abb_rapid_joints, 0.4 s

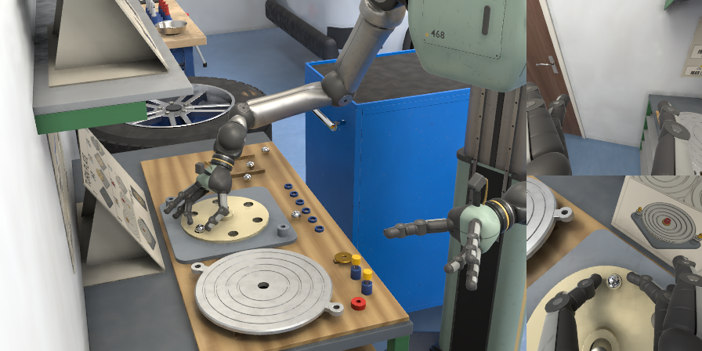R joints -4 28 17 84 -50 -26 110, 557 -424 57, 66 21 -72, 35 -94 4, 36, tips 0 -28 145, 23 87 141, 0 26 146, -23 86 141. L joints -15 2 18 122 -31 -16 99, 578 261 308, 97 -21 -7, -22 -97 -11, 126, tips 0 76 145, 23 -102 129, 0 -74 147, -23 -102 129. Torso joints 865. Base. Camera 1357 813 916, -57 -69 -45, -76 65 -4
T_ROB_R: MoveAbsJ [-4.3,28.0,17.1,84.0,-49.7,-25.7,110.5], vmax, fine, tool0;
T_ROB_R: g_MoveTo 36.2;
T_ROB_R: Set_thumb [0.0,-27.8,144.9];
T_ROB_R: Set_index [23.0,87.0,140.6];
T_ROB_R: Set_middle [0.0,26.1,146.2];
T_ROB_R: Set_ring [-23.0,86.2,140.9];
T_ROB_L: MoveAbsJ [-14.9,2.0,18.4,121.6,-31.3,-16.3,98.8], vmax, fine, tool0;
T_ROB_L: g_MoveTo 126.1;
T_ROB_L: Set_thumb [0.0,75.5,145.0];
T_ROB_L: Set_index [23.0,-102.4,129.4];
T_ROB_L: Set_middle [0.0,-74.1,146.5];
T_ROB_L: Set_ring [-23.0,-102.4,129.4];
Set_torso [865.2];
Set_base [0.0,0.0,0.0];

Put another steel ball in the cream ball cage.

T_ROB_R: MoveAbsJ [-14.2,24.4,22.2,100.7,-50.0,-31.7,118.3], vmax, fine, tool0;
T_ROB_R: g_MoveTo 42.1;
T_ROB_R: Set_thumb [0.0,-30.8,144.8];
T_ROB_R: Set_index [23.0,101.9,130.3];
T_ROB_R: Set_middle [0.0,28.4,146.1];
T_ROB_R: Set_ring [-23.0,102.6,129.3];
T_ROB_L: MoveAbsJ [-15.0,2.0,18.4,121.7,-31.4,-16.2,98.8], vmax, fine, tool0;
T_ROB_L: Set_thumb [0.0,75.8,144.8];
T_ROB_L: Set_index [23.0,-102.2,128.7];
T_ROB_L: Set_ring [-23.0,-102.2,128.7];
Set_base [0.0,0.1,0.0];
